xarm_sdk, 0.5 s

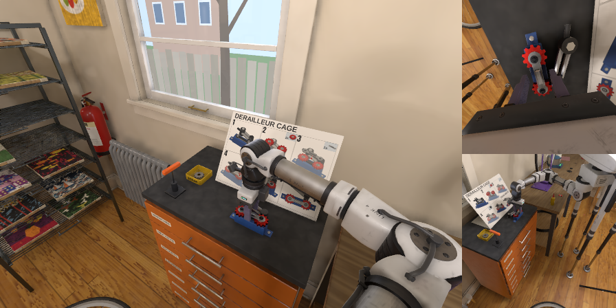R 718 -143 66, 1 -1 -100, 77 -64 1, 42. Base. Head -8 33. Camera 258 -12 595, 83 -12 -55, -14 -99 0
arm.set_servo_cartesian([718.2, -142.8, 65.8, 179.4, -0.1, 50.5])
arm.set_gripper_position(323)
base.move(0.0, 0.0, 0.0)
head.move(-7.9, 33.1)

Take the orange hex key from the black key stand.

arm.set_servo_cartesian([724.3, -134.5, 90.7, 179.4, -0.1, 53.0])
base.move(-0.1, 0.0, 0.0)
